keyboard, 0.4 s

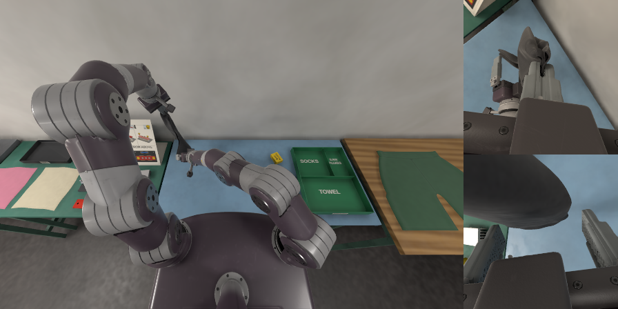R -265 756 499, -50 71 50, 87 40 30, 94. L -296 445 535, -9 90 43, 72 -23 65, 4. Base. Head 0 56. Camera 867, 0 83 56, 100 0 0

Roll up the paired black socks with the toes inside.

L> a1 w3 i1 q5 l3 x4
